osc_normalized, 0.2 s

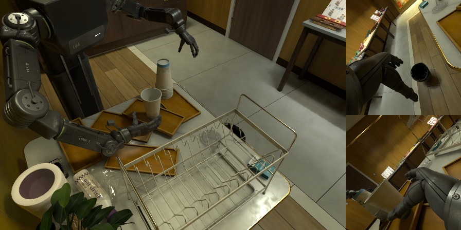R 466 -68 855, -30 95 0, 95 30 0, 81, tips 13 -17 100, 18 96 101, 3 95 103, -10 95 99, -23 90 84. L 383 419 883, 0 0 -100, -100 0 0, 81, tips 13 10 103, 18 -89 104, 3 -89 105, -11 -90 102, -24 -88 86. Base. Camera 900 -555 1509, -37 59 -71, 85 53 0

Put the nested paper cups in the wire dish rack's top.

[-0.049, 0.157, 0.006, 0.000, 0.000, 0.000, -1.00, 0.000, 0.000, 0.000, 0.000, 0.000, 0.000, 0.000, 0.000, 0.000, 0.000, 0.000, 0.000, 0.000, 0.000, 0.000, 0.000, 0.000, 0.000, 0.000, 0.000, 0.000, -1.00, 0.000, 0.000, 0.000, 0.000, 0.000, 0.000, 0.000, 0.000, 0.000, 0.000, 0.000, 0.000, 0.000, 0.000, 0.000, 0.000, 0.000, 0.000]
